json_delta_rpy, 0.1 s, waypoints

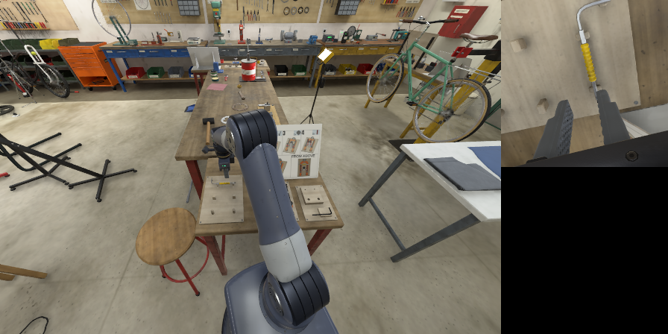R 594 64 114, -1 0 -100, 98 -20 -1, 28. Camera 19 129 726, 67 -22 -71, -31 -95 0

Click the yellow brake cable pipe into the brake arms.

{"arm": {"position": {"x": 21.2, "y": 24.1, "z": -53.8}, "rotation": {"roll": 0.4, "pitch": -0.1, "yaw": -0.7}}}
